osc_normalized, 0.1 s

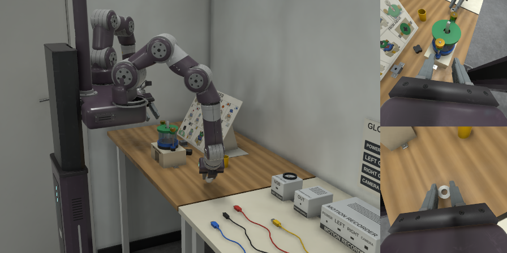R 365 -233 42, 23 65 -72, 94 -34 0, 30. L 284 195 185, 20 -74 -64, -97 -26 0, 44. Base. Camera -436 -1794 803, 40 87 -30, 91 -42 0

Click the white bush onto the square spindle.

[-0.009, 0.070, 0.081, 0.003, -0.003, 0.011, 1.00, 0.000, 0.000, 0.000, 0.000, 0.000, 0.000, 0.06, 0.000, 0.000, 0.000]
